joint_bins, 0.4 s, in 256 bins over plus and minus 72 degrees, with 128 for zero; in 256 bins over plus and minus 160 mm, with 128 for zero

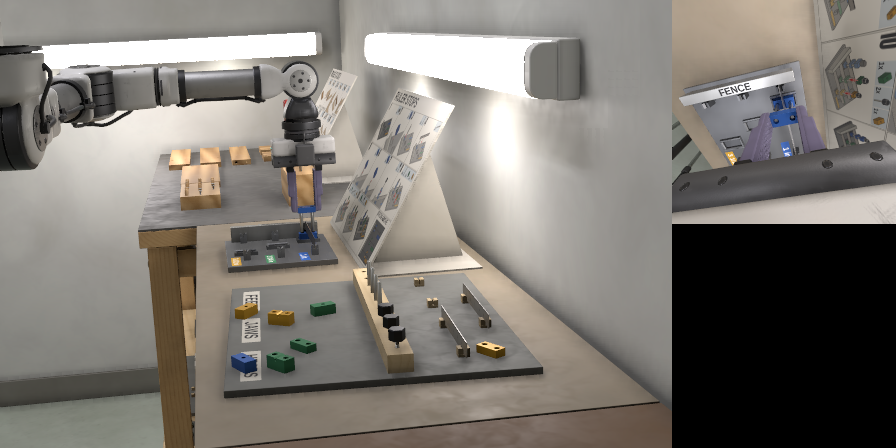R joints -83 93 91 84 87 89 -91, 677 385 80, 0 0 -100, 100 1 0, 31. Torso joints 622. Base. Camera 511 -1314 404, 12 97 -21, 99 -14 -5

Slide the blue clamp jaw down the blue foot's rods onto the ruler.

128 125 131 128 131 125 128 2 128 128 128 128
